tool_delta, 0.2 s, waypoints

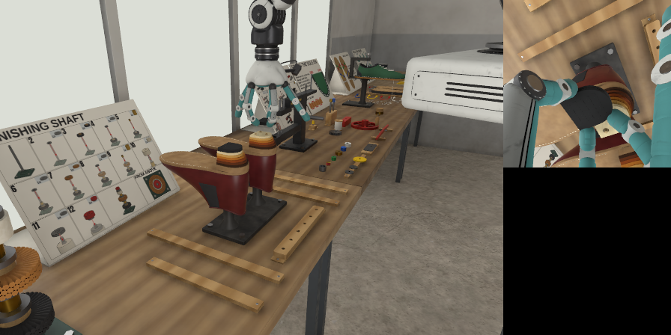R 37 227 913, 0 100 1, -34 1 -94, 44, tips 0 -29 147, 100 -32 140, 17 24 146, -18 25 146, -90 -30 145. Camera 464, 0 37 93, 100 1 0

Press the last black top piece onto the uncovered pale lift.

R501537503499500500485t500510496i500500500m496492497r504493497l500500500
